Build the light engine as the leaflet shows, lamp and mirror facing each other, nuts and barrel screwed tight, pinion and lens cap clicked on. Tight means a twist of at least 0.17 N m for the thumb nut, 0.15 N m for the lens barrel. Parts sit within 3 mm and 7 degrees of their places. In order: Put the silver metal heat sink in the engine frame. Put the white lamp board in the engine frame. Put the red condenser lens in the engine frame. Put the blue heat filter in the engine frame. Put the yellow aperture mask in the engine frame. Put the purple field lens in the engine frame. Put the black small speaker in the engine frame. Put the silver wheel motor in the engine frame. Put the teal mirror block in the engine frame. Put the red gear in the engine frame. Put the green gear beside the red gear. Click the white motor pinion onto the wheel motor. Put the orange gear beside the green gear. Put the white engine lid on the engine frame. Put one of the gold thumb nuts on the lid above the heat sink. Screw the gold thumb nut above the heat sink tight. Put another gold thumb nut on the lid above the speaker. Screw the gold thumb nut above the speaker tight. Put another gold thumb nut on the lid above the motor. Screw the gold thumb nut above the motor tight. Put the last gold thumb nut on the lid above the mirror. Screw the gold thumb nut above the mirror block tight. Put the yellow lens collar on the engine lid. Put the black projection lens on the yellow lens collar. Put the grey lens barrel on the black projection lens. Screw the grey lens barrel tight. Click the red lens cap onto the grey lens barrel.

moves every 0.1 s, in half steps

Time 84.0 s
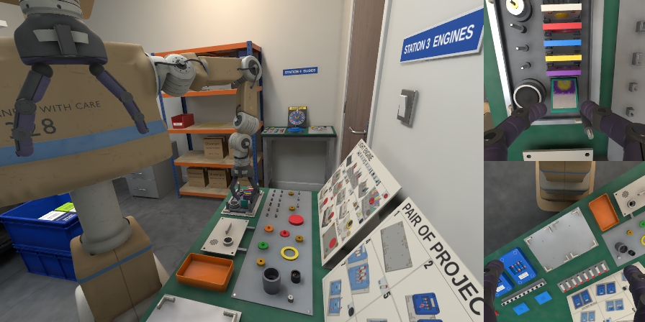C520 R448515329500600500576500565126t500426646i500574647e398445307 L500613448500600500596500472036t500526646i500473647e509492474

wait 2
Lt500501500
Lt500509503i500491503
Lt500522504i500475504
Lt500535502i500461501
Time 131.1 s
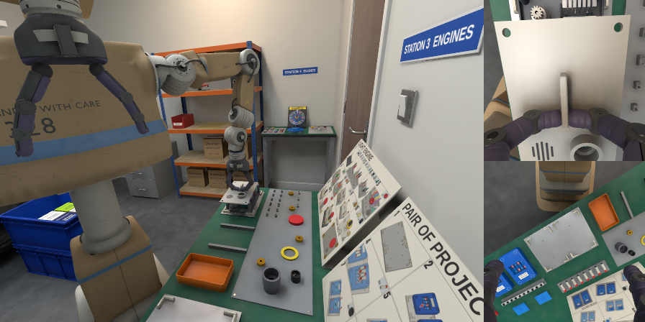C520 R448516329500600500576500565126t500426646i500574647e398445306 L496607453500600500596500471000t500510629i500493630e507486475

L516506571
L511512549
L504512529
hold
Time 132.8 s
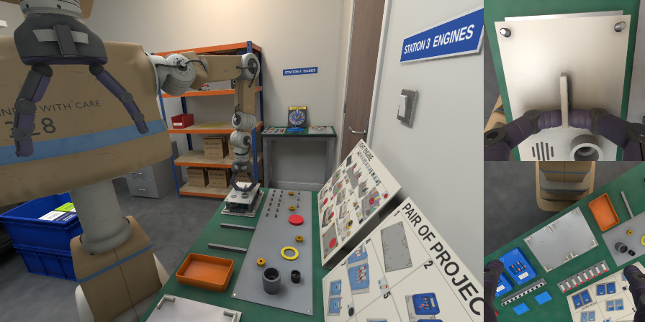C520 R448515329500600500576500565126t500426646i500574647e398445306 L499614463497600500596503471001t500510629i500492630e507489475

hold
hold
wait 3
L498498499t500493496i500512493
Lt500499499i500502499
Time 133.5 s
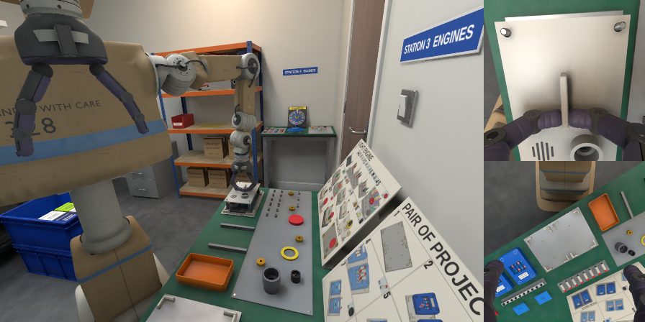C520 R448515329500600500576500565126t500426646i500574647e398445306 L499614463497600500596503471001t500510629i500492630e507489475

Lt500502500i500499500
Lt500504500i500496500
Lt500508500i500491500
Lt500515501i500483500
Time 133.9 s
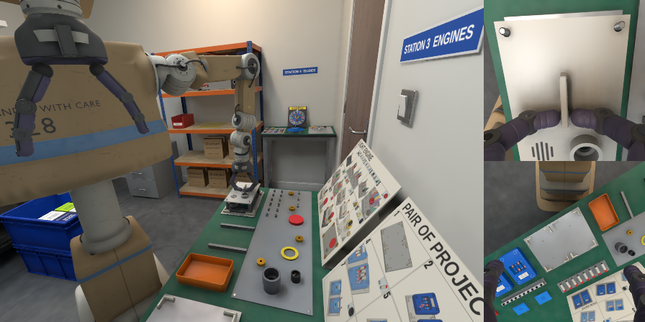C520 R448516329500600500576500565126t500426646i500574647e398445306 L499614462497600500596503471013t500516630i500486630e507489475

Lt500510500i500487500
Li500493500
Lt500502500
Lt500500501
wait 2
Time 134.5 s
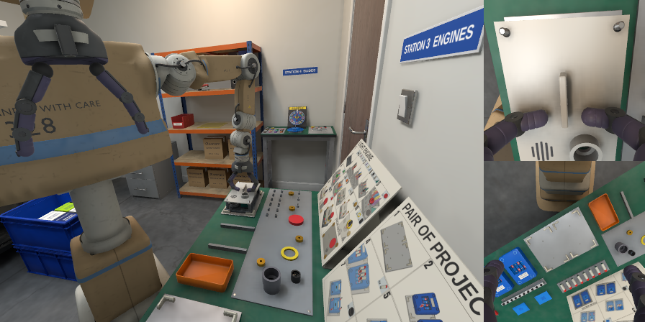C520 R448515329500600500576500565126t500426646i500574647e398445306 L499614462497600500596502471031t500525630i500476630e507489475

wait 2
L499490502500498500500
L504470501500492500500
L519456503500478500500
L543454508501452498500
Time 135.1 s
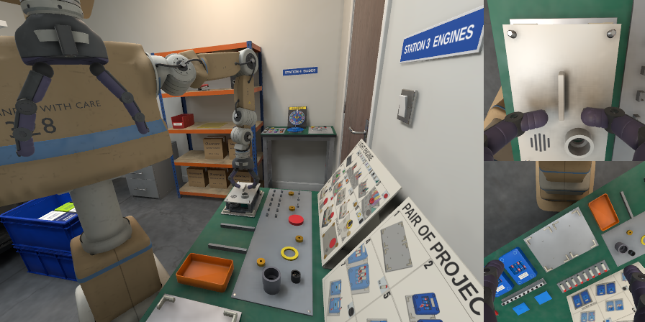C520 R448515329500600500576500565126t500426646i500574647e398445306 L501609463497600499597502478031t500524630i500476630e505484476

L566466511501430498500
L578482513503424500500
L583492513502420501500
L585496511501420498500
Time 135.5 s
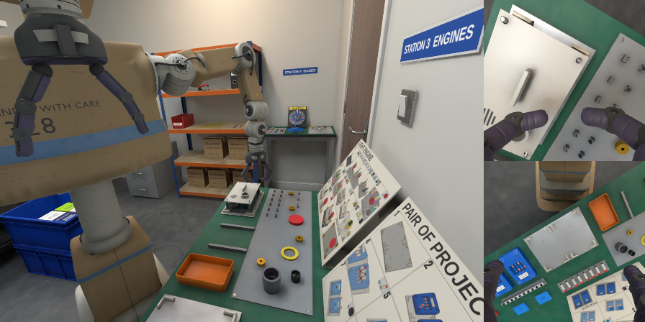C520 R448515329500600500576500565126t500426646i500574647e398445306 L514605465498600500597502523031t500524630i500476630e504481477

L582498511501422498500
L582498511501422498500
L581496513501422498500
L582496511501422498500
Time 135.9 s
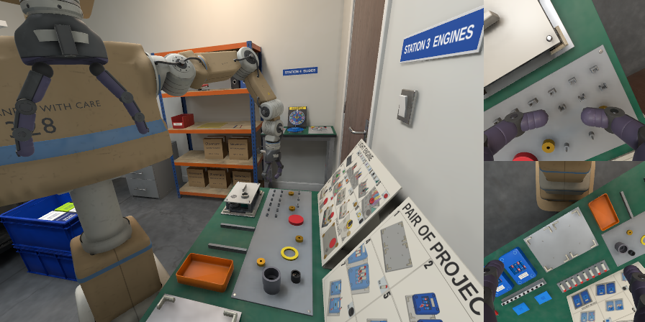C520 R448515329500600500576500565126t500426646i500574647e398445306 L535605468499600499564501577031t500524630i500476630e507486475

L579504512503420500500
L575520511503422500500
L560538509503428497500
L535554506503440497500
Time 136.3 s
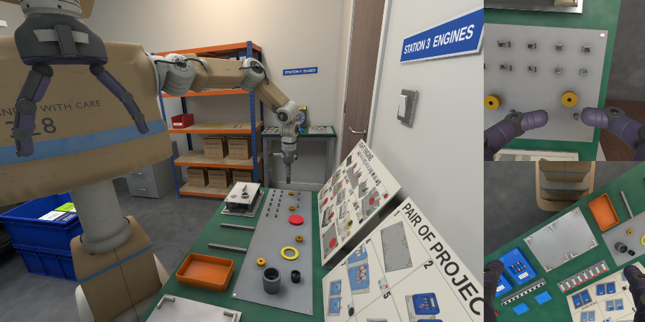C520 R448515329500600500576500565126t500426646i500574647e398445306 L550610470499600500513501599031t500524630i500476630e513497469

L513558503503460497500
L502554501501480498500
L499538502
L497520500
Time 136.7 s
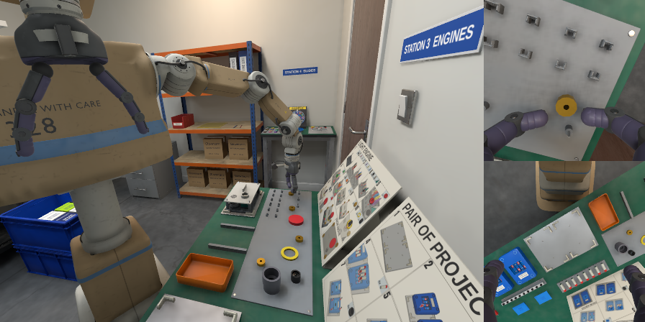C520 R448515329500600500576500565126t500426646i500574647e398445306 L553621470499600500494500600031t500524630i500476630e515508463

hold
hold
hold
L497504500500500497500
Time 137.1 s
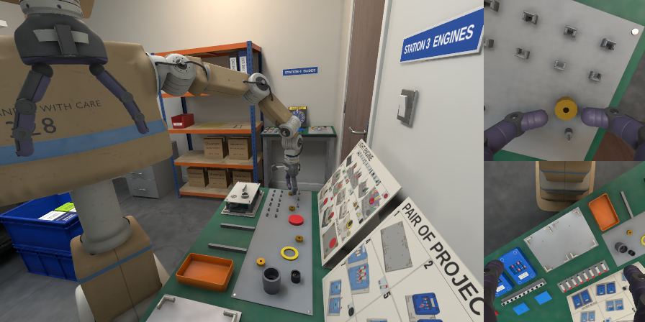C520 R448515329500600500576500565126t500426646i500574647e398445306 L553622471499600500494500600031t500524630i500476630e515508463

L497514500
L497520500
L497518500
L497510500
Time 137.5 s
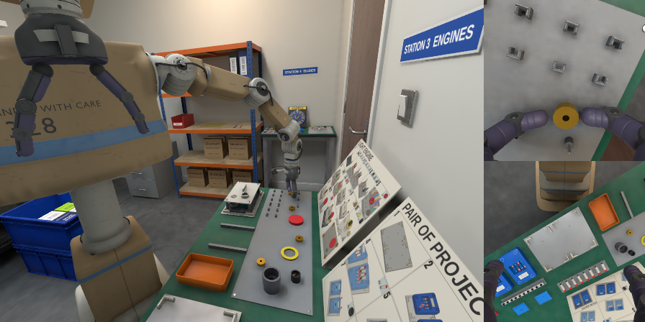C520 R448515329500600500576500565126t500426646i500574647e398445306 L553627471500600500494500600031t500524630i500476630e515512461

hold
hold
hold
Lt500495499i500505500
hold
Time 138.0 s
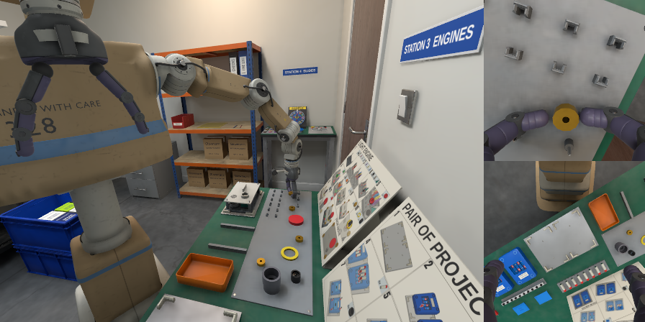C520 R448515329500600500576500565126t500426646i500574647e398445306 L553627471500600500494500600026t500522630i500479630e515513461

Lt500496500i500505500
Lt500498500i500505500
Lt500502499i500502499
Lt500499498i500505497
Lt500496497i500508495
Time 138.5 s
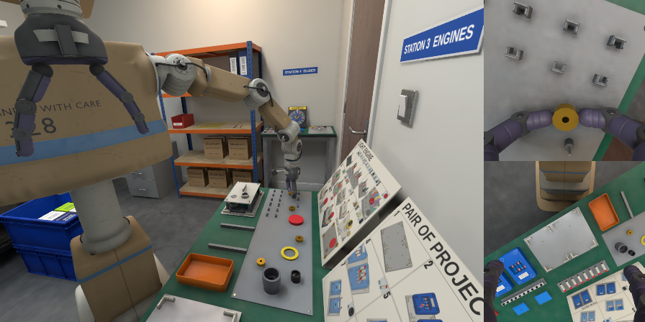C520 R448515329500600500576500565126t500426646i500574647e398445306 L553627471500600500494500600022t500521629i500482630e515513461

Lt500494498i500508496
L494484500t500493498i500508497
L496464499
L497446500500494500500i500509497
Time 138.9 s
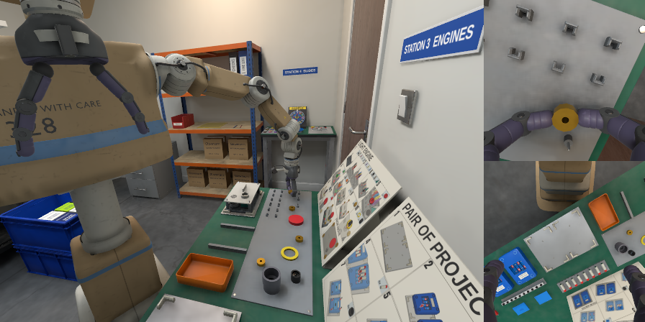C520 R448515329500600500576500565126t500426646i500574647e398445306 L553624471501600500494500600020t500519629i500483629e515510463

L496434502500480500500
L490432502500460500500i500510496
L482436503500442500500
L469448505499430502500
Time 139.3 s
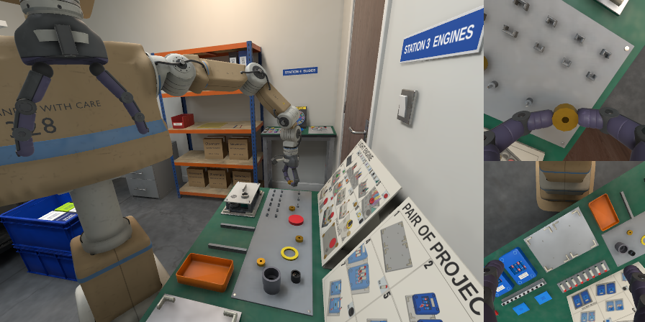C520 R448515329500600500576500565126t500426646i500574647e398445306 L552611471501600501469499595019t500519629i500483630e513498469

L457458508499424502500
L448472512500426500500e478466526
L443484512498426499500e475474526
L438494511497424500500
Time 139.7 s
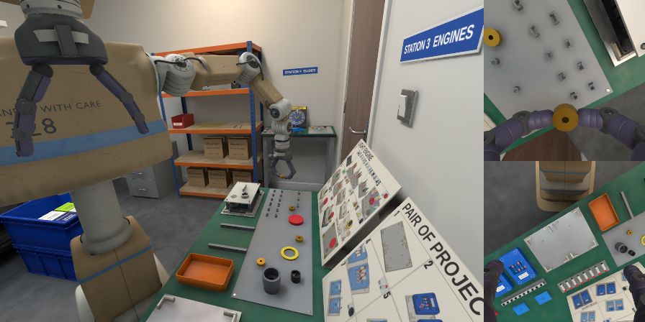C520 R448516329500600500576500565126t500426646i500574647e398445306 L542606473501600501424500565019t500519629i500483630e508489475

L440496512499426502500
L440496512499424502500
L440496512500426500500
L437496513500424500500
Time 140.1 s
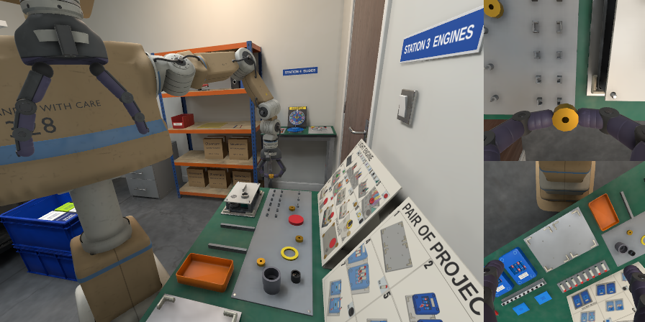C520 R448516329500600500576500565126t500426646i500574647e398445306 L530606475500600501401500517019t500519629i500483630e503485478

L439496514499424502500
L443496512497430500500
L448498512498436499500
L462498508500452500500
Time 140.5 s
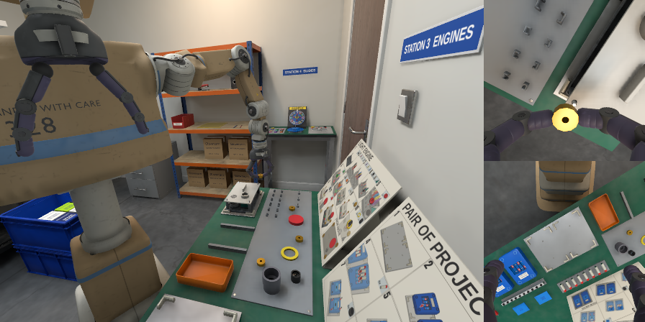C520 R448515329500600500576500565126t500426646i500574647e398445306 L518606478500600501406500466019t500519629i500483630e499482481

L480496502
hold
L497496500500500500500
hold
hold
